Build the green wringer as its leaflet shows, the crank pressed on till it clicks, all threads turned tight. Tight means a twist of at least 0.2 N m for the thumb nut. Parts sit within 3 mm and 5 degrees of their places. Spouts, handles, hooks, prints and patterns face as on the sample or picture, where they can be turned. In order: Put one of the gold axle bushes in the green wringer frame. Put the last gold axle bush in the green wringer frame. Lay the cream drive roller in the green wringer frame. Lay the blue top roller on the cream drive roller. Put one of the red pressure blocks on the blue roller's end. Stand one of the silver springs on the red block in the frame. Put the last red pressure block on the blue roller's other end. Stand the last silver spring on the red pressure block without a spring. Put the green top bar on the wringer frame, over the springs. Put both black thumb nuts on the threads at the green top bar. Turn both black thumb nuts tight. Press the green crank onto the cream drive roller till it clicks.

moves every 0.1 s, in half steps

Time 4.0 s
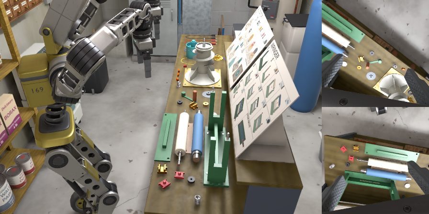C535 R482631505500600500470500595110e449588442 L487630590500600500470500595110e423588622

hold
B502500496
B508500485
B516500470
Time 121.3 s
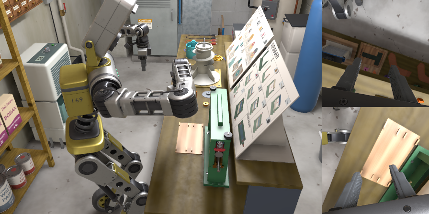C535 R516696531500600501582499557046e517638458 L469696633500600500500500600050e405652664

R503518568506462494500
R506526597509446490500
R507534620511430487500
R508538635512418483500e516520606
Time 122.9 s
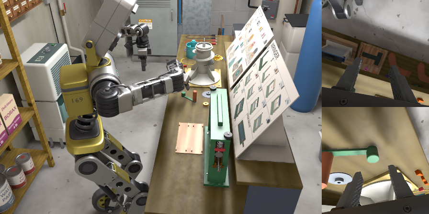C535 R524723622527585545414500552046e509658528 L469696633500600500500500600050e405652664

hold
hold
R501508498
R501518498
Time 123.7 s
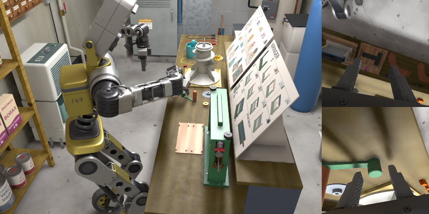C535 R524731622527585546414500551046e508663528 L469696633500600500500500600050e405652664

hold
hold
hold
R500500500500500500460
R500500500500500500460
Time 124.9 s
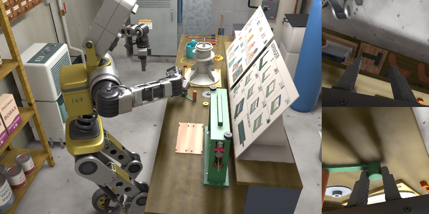C535 R524732622527585546414500552023e508664528 L469696633500600500500500600050e405652664

R496476499501492492500
R489466496498480480500e510466495
R477458493499466464500e514452490
R466458481498452449500e517442480
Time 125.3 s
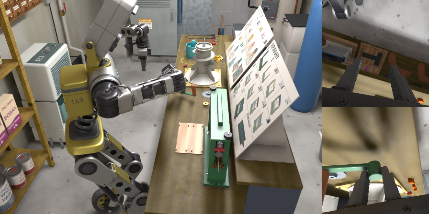C535 R521724621534579551408518534023e510658526 L469696633500600500500500600050e405653664

R459464464495442437500
R459472440493442430500
R463480414494446429500
R470482393493454430500
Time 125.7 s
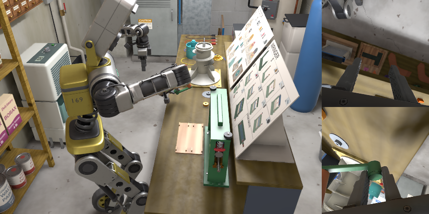C535 R513719609545563563419559499023e514647518 L469696633500600500500500600050e405652664

R477486379492460434500e518468451
R483490372491468438500e519478449
R489494366491472442500e526514426
R494498363491478444500e533550399
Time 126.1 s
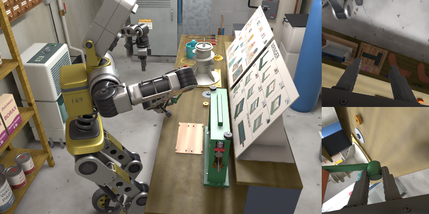C535 R509717578552542574462589476023e519644505 L469696633500600500500500600050e405652664

R497500362490482446500e530562375
R500500372488486452500e516560368
R503502389490488459500e496562351
R505502403491490463500e472566327
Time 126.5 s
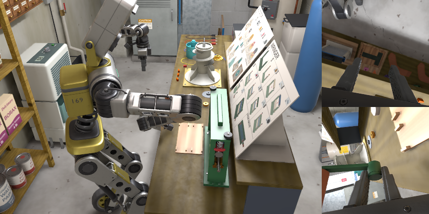C535 R508716554556530577492595468023e523656476 L469696633500600500500500600050e405653664

R505502401491492463500e441562308
R506502399489492463500e410542311
R508500397490492461500e388516327
R512498392488494458500e369494346
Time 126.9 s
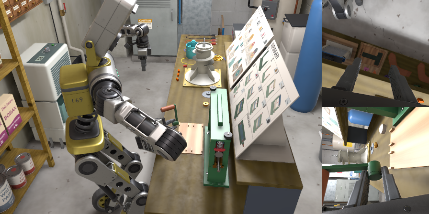C535 R510717530558519579524589461023e505665437 L469696633500600500500500600050e405652664

R513500384485494457500e354476368
R516500375482494452500e343466394
R520500368479496447500e352466424
R522502362474496443500e383466453
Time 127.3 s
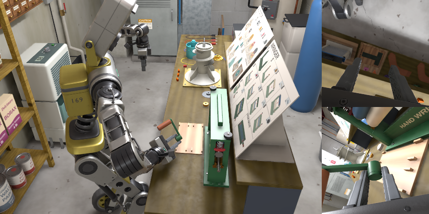C535 R513717506560510579552571452023e473659414 L469696633500600500500500600050e405652664

R524500363473496441500e425464478 Le500496500
R528498364469498435500e463468490 Le500500500
R535494368464500429500
R542488373460500424500
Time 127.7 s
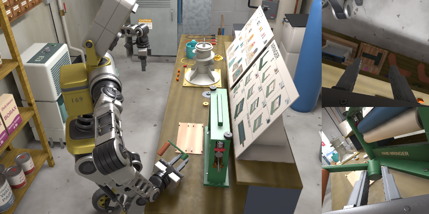C535 R520717473561500579578518440023e462652411 L469696633500600500500500600050e405652664

R546488378455502418500
R550486392451506412500
R556484407449508412500
R556482426446508413500
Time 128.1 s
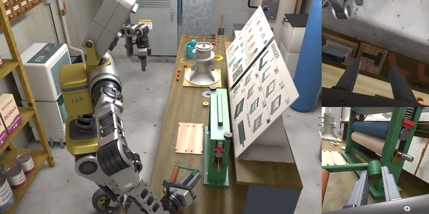C535 R530715450561492579565447445023e464654411 L469696633500600500500500600050e405652664

R557480443444510412500
R559476462443512412500
R558474477442512414500
R552476488444512421500
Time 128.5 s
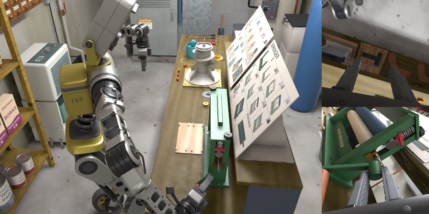C535 R542710442560488579511403476023e470657413 L469696633500600500500500600050e405652664

R546480494449512431500
R535484497460508447500
R521490499476506465500
R511494499487504481500
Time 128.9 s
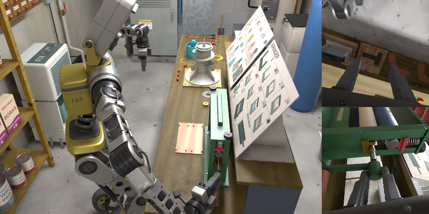C535 R549707441561486578476403502023e473658414 L469696633500600500500500600050e405652664

hold
hold
hold
R501498503
R502498507502498501500
